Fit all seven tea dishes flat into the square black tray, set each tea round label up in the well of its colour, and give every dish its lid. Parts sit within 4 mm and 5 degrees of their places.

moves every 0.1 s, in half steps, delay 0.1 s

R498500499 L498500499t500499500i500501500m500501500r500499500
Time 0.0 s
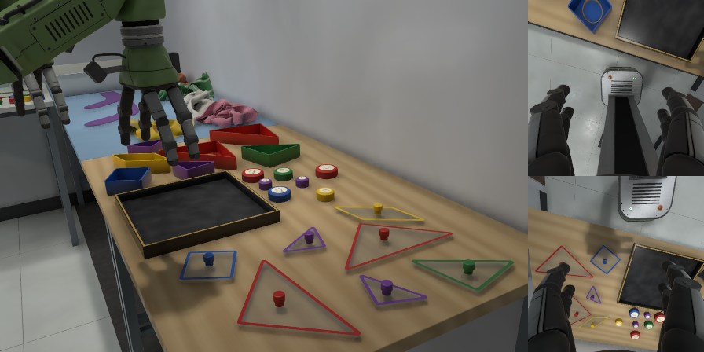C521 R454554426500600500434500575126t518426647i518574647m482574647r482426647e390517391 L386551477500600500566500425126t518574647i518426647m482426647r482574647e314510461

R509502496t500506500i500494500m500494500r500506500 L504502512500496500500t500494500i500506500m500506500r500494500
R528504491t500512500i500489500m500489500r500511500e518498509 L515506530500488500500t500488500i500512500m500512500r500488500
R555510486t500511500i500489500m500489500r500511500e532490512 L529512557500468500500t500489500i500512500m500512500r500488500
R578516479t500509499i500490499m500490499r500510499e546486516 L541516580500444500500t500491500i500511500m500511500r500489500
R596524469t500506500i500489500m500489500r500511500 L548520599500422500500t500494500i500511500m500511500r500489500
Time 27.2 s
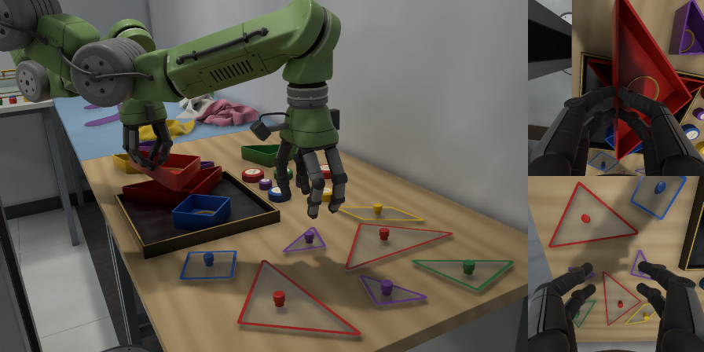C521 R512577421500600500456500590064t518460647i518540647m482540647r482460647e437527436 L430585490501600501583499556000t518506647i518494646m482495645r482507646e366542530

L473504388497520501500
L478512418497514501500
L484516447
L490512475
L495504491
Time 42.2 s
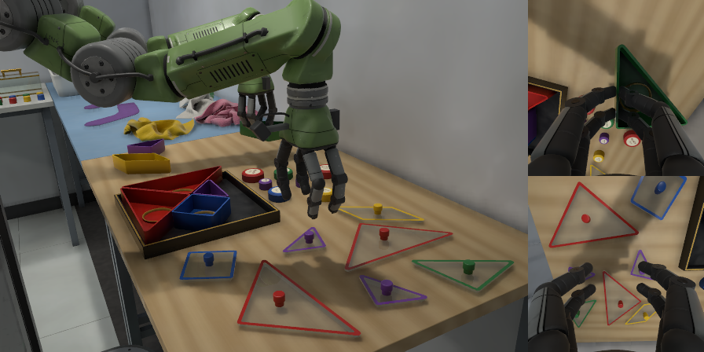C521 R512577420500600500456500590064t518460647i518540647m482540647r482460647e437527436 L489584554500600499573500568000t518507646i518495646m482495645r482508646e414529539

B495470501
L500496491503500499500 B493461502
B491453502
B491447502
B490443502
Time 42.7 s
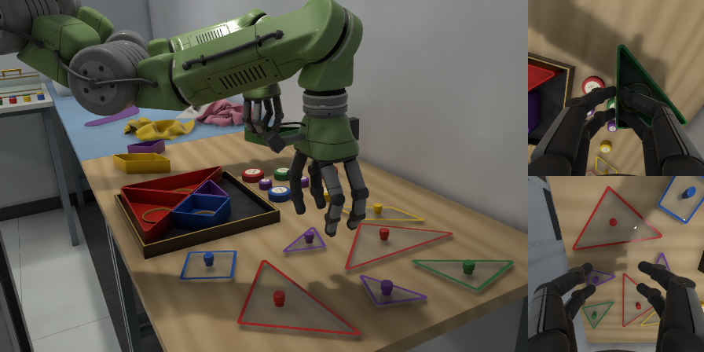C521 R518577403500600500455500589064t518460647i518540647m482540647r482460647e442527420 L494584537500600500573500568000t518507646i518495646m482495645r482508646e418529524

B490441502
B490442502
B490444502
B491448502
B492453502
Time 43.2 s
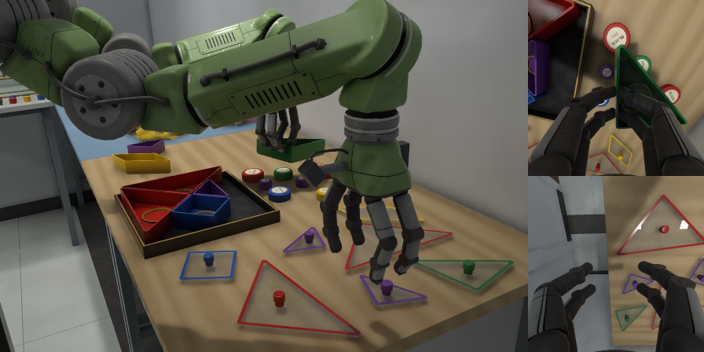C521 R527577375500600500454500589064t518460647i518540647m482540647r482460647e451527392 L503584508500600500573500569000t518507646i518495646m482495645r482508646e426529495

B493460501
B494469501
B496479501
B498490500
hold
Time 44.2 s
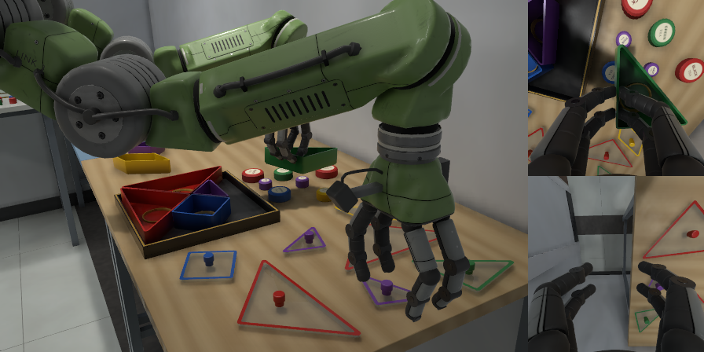C521 R532577360500600500454500589064t518460647i518540647m482540647r482460647e457527373 L507584493500600500572500569000t518507646i518495646m482495645r482508646e431529477

hold
hold
hold
L483498485
L470498462500496500500
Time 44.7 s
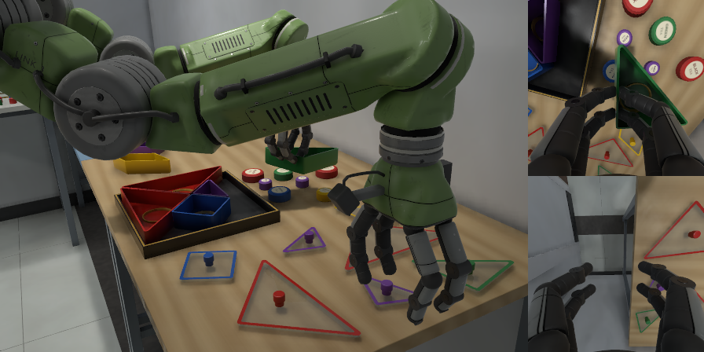C521 R532577359500600500454500589064t518460647i518540647m482540647r482460647e457527373 L507584492500600500572500569000t518507646i518495646m482495645r482508646e432529476

L460500446500474500500
L458500442500446500500
L459500443500422500500
L463500450500410500500
L465500455498404499500
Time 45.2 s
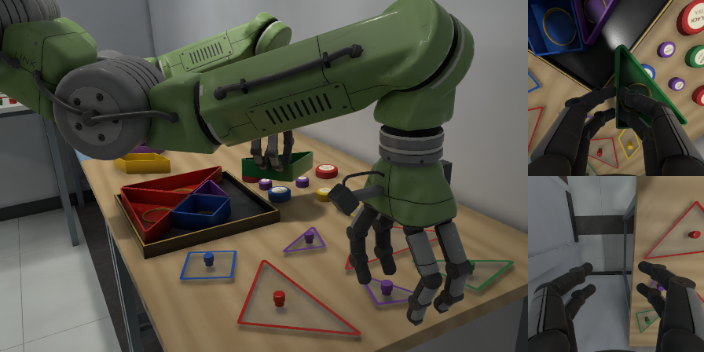C521 R532577359500600500454500589064t518460647i518540647m482540647r482460647e457527373 L498584478500600500538499593000t518507646i518495646m482495645r482508646e422535471

L466502458498404499500i500532478m500531479
L466504456499410502500
L466506456499420502500
L470512462500444500500
L476516472500470500500
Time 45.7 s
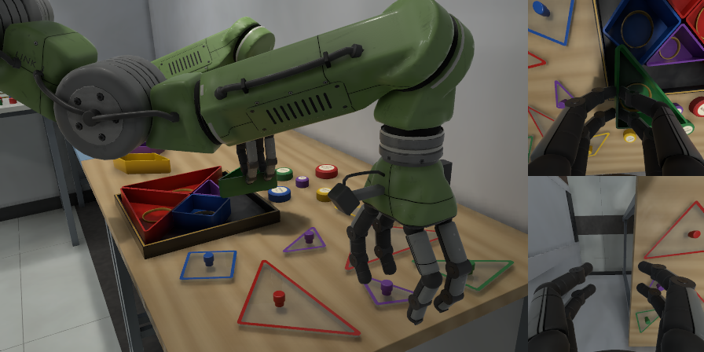C521 R532577359500600500454500589064t518460647i518540647m482540647r482460647e457527373 L489586467500600500462500593000t518507646i518495646m482495645r482507646e414539467

L485512486
hold
hold
hold
hold
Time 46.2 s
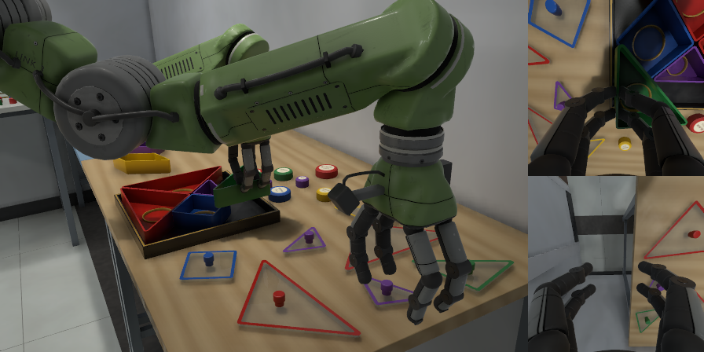C521 R532577359500600500454500589064t518460647i518540647m482540647r482460647e457527373 L487588464500600500455500589000t518507646i518495646m482495645r482507646e411541466

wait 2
L502516496504500505500
L505534494507500508500
L503546495507500508500
L501546498506500505500
L498538499
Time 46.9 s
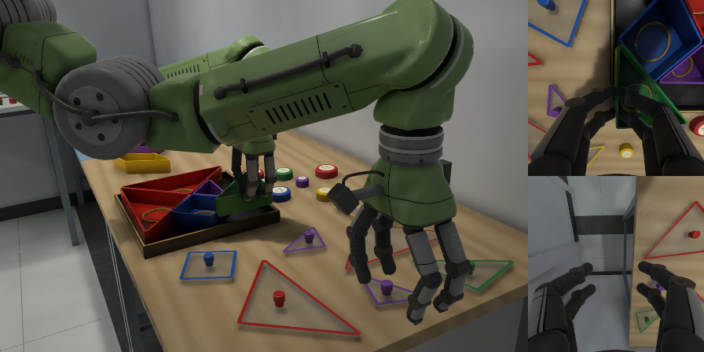C521 R532577359500600500454500589064t518460647i518540647m482540647r482460647e457527373 L488594463496600504455495589000t518507646i518495646m482495645r482507646e414540465

L496526500
L496512500
hold
hold
L499500502t500482490i500525485m500524486r500473485
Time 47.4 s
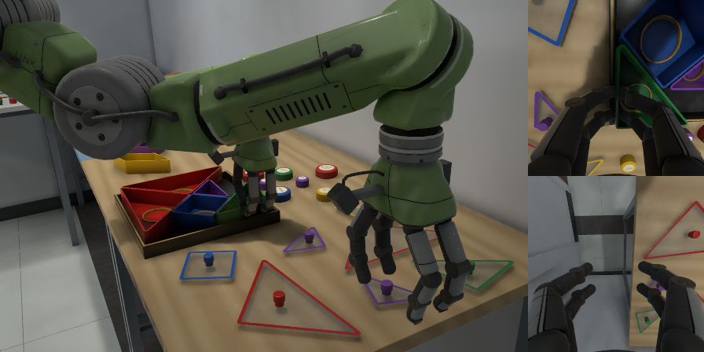C521 R532577359500600500454500589064t518460647i518540647m482540647r482460647e457527373 L488600463494600505455493589000t518507646i518495646m482495645r482507646e414541464

L499502502t500494497i500509496m500509496r500490496
Lt500501500i500499500m500499500r500501500
Lt500501500i500499500m500499500
Lt500501500i500499500m500499500r500501500
Lt500502500i500498500m500498500r500502500
Lt500505500i500493500m500493500r500505500
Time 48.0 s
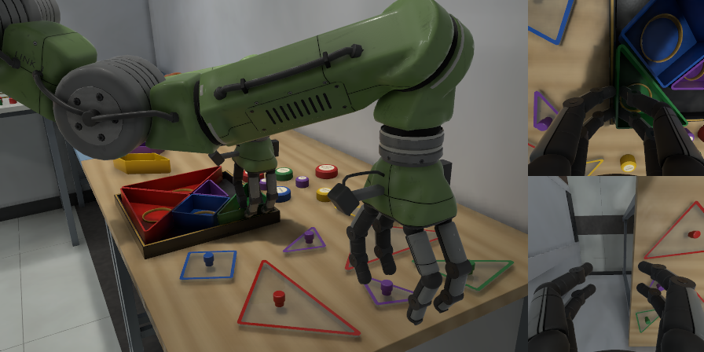C521 R532577359500600500454500589064t518460647i518540647m482540647r482460647e457527373 L488600463495600506455493589002t518510646i518492646m482492646r482510646e414541464

L497496501t500506500i500492500m500492500r500506500
L497486501t500504500
L497472501r500502500
L495454506
L489442517
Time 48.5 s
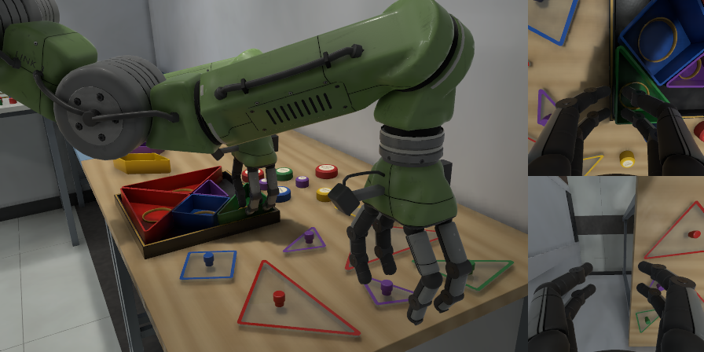C521 R532577359500600500454500589064t518460647i518540647m482540647r482460647e457527373 L488597463495600505455493589015t518516646i518484646m482485646r482516646e414541464

L474450552
L459468589
L446486614498500499500
L441494623
L438500625500498500500
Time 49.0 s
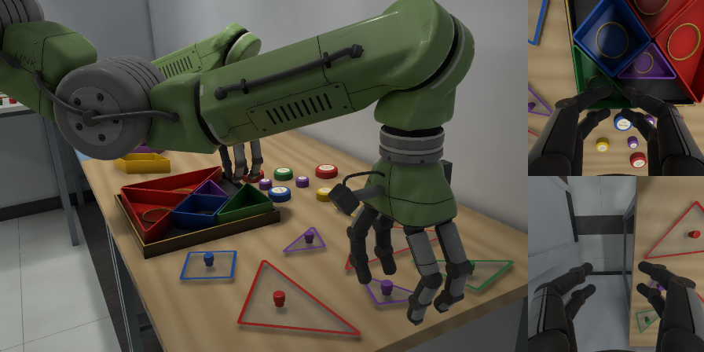C521 R532577359500600500454500589064t518460647i518540647m482540647r482460647e457527373 L479588482496600504455494589015t518516646i518484646m482484646r482516646e408541469

L439500624500498500500
L439502624
L437500623500500500500
L433500621500500500500
L430500619501500498500
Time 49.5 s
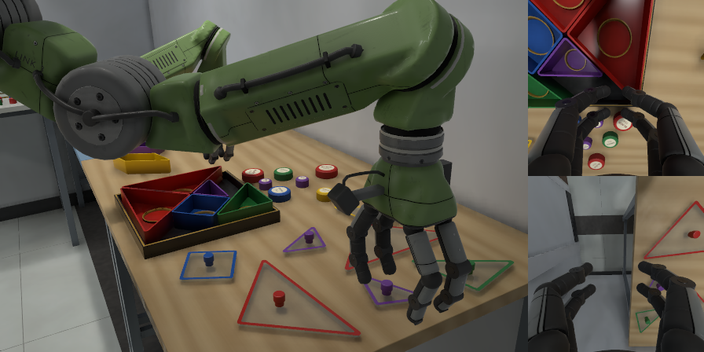C521 R532577359500600500454500589064t518460647i518540647m482540647r482460647e457527373 L464588514497600502454496589015t518516646i518484646m482484646r482516646e401542475

L426502617501498498500
L423502615
L420500612500500500500
L418500611500500500500
L413500608500498500500
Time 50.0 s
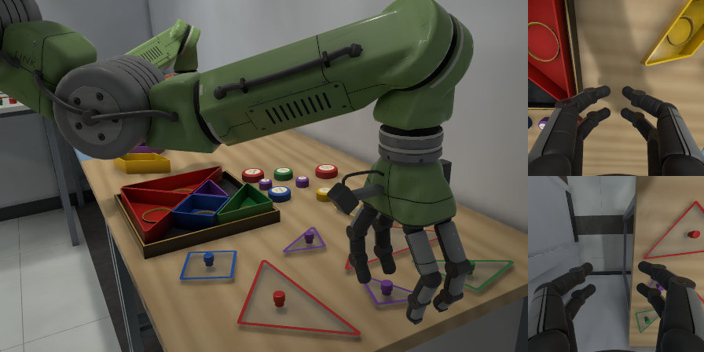C521 R532577359500600500454500589064t518460647i518540647m482540647r482460647e457527373 L445588543498600501454498589015t518516646i518484646m482484646r482516646e398541483

L409500606
L409500604501500498500
L408500601
L406500600500500500500
L404502599500498500500
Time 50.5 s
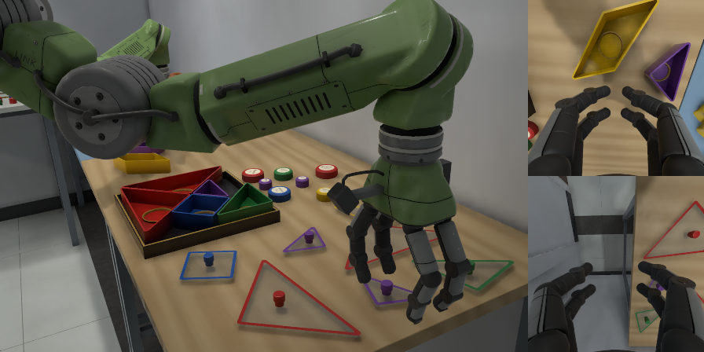C521 R532577359500600500454500589064t518460647i518540647m482540647r482460647e457527373 L422588570500600500453500588015t518516646i518484646m482484646r482516646e396537497

L408508597
L417522588
L446542558
L474556525
L493554505
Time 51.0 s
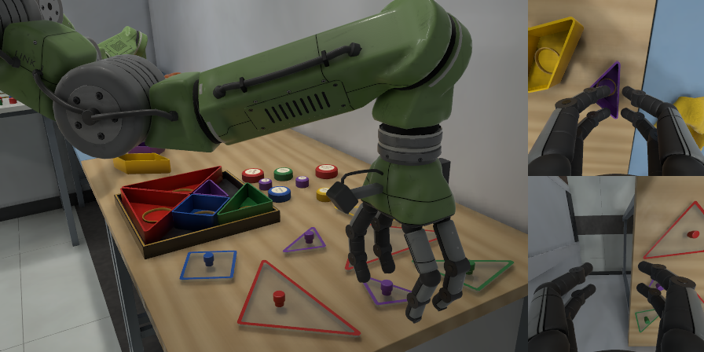C521 R532577360500600500454500589064t518460647i518540647m482540647r482460647e457527373 L403595590500600499453501588015t518516646i518484646m482484646r482516646e391530514

L500538500
L501518498
hold
L499500497
hold
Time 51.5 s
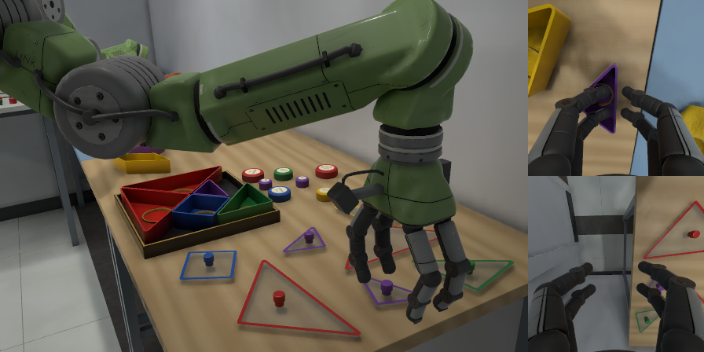C521 R532577359500600500454500589064t518460647i518540647m482540647r482460647e457527373 L403602590500600500453500588015t518516646i518484646m482484646r482516646e391531515

hold
hold
hold
L502496496
hold
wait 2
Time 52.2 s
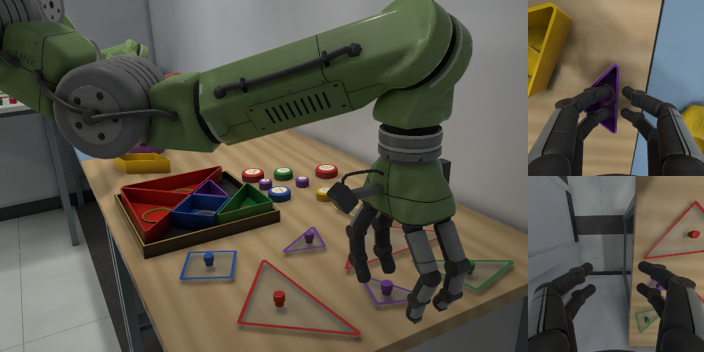C521 R532577359500600500454500589064t518460647i518540647m482540647r482460647e457527373 L404602590500600500453500588015t518516646i518484646m482484646r482516646e391531514

L498500499t500496500i500504500m500504500r500496500
L498500499498500499500
Lt500496500i500504500r500496500
Lt500496500i500504500m500504500r500496500
Lt500496500i500504500m500504500r500496500
Lt500496500i500504500m500504500r500496500
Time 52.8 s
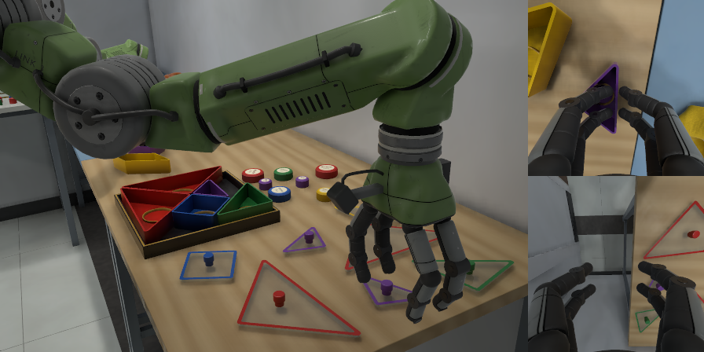C521 R532577360500600500454500589064t518460647i518540647m482540647r482460647e457527373 L403602590500600499453501588006t518511646i518488646m482488646r482511646e391531515

Lt500496500i500505500m500504500r500495500
Lt500498500i500502500m500504500r500495500
Lt500496498i500507497m500506497r500494497
L499496497t500486493i500520489m500520489r500480489
L499478497t500478487i500532480m500531480r500469480
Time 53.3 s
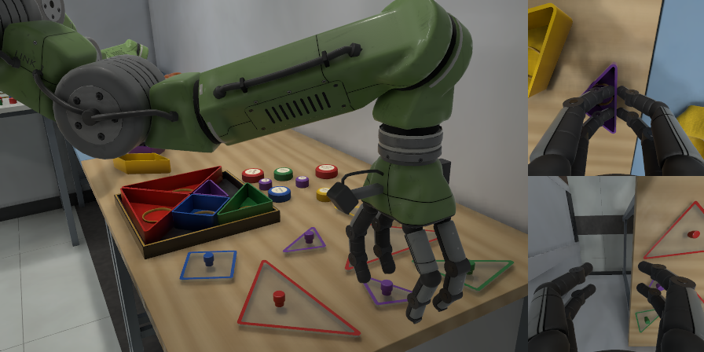C521 R532577359500600500454500589064t518460647i518540647m482540647r482460647e457527373 L403602590500600499453501588000t518507647i518491647m482492647r482508647e391531515

L501452498501502498500t500476485i500534477m500533478r500467477
L508424493503514499500t500477486r500468478
L523414482500526500500t500478486i500533478
L560432461500540500500
L595462441500550500500
